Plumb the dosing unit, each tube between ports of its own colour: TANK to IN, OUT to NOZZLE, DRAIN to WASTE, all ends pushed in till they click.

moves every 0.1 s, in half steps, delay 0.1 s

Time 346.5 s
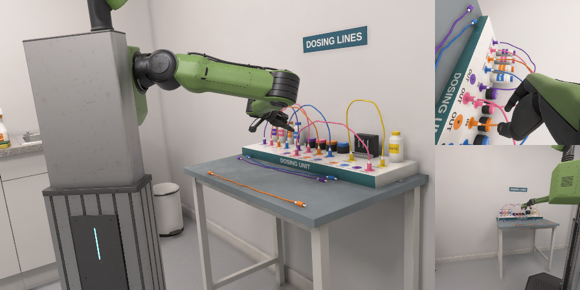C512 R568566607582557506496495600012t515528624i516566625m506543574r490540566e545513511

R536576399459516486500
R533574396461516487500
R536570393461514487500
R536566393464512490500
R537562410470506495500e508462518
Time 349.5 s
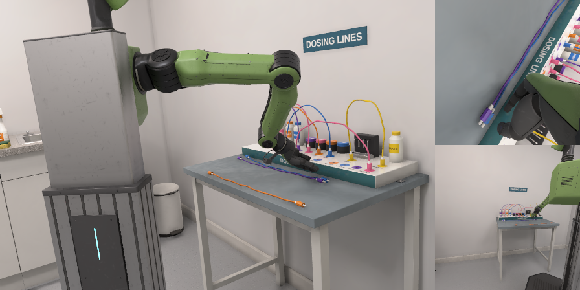C512 R578594568585546474506540591011t515528624i515566626m506543574r490540566e546504513

hold
R500494497507510498500
R497486495514520496500
R497480495522532496500
R500480494528540498500
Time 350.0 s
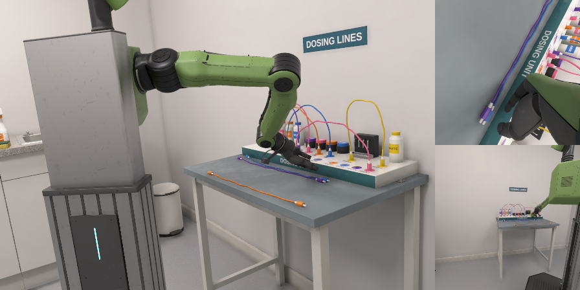C512 R578592567582547468518532593011t515528624i515566626m506543574r490540566e545508508

R501482496531544498500
R501482498531546498500
R494478500528548498500
R492476501528548498500
R500480503528548498500
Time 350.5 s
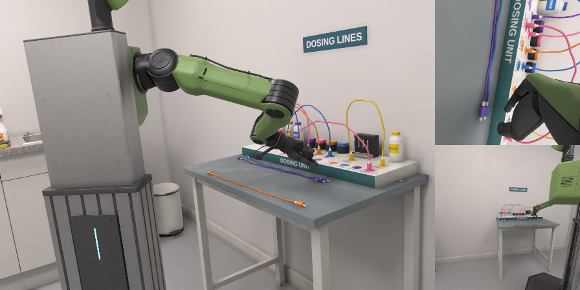C512 R576588566565557451556507583011t515528624i515566626m506543574r490540566e539526503

R516490506527548500500
R538512512526546504500
R551532515523540507500
R539546510516524509500
R518548500509506508500
